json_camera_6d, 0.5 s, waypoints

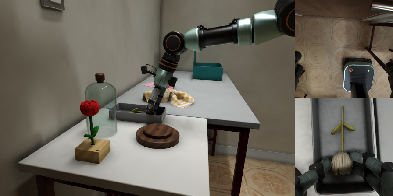R 14 35 738, -33 88 33, 26 -25 93, 30, tips 0 -28 145, 12 18 146, -12 20 147. L -255 6 71, -1 96 26, 23 -25 94, 126, tips 0 75 145, 12 -74 147, -12 -74 147. Camera 1073, 2 -96 -27
{"right": {"position": [0.014, 0.035, 0.738], "rotation": [-0.906, -0.396, 0.149, 0.264, -0.251, 0.931], "gripper": 0.030, "thumb": [0.000, -0.028, 0.145], "index": [0.012, 0.018, 0.146], "middle": [-0.012, 0.020, 0.147]}, "left": {"position": [-0.255, 0.006, 0.071], "rotation": [-0.972, -0.076, 0.221, 0.233, -0.254, 0.939], "gripper": 0.126, "thumb": [0.000, 0.075, 0.145], "index": [0.012, -0.074, 0.147], "middle": [-0.012, -0.074, 0.147]}}

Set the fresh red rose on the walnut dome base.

{"right": {"position": [0.014, 0.035, 0.738], "rotation": [-0.906, -0.396, 0.149, 0.264, -0.251, 0.931], "gripper": 0.044, "thumb": [0.000, -0.031, 0.145], "index": [0.012, 0.029, 0.146], "middle": [-0.012, 0.029, 0.147]}, "left": {"position": [-0.255, 0.006, 0.071], "rotation": [-0.972, -0.077, 0.221, 0.233, -0.255, 0.938], "gripper": 0.126, "thumb": [0.000, 0.075, 0.145], "index": [0.012, -0.074, 0.147], "middle": [-0.012, -0.074, 0.147]}}
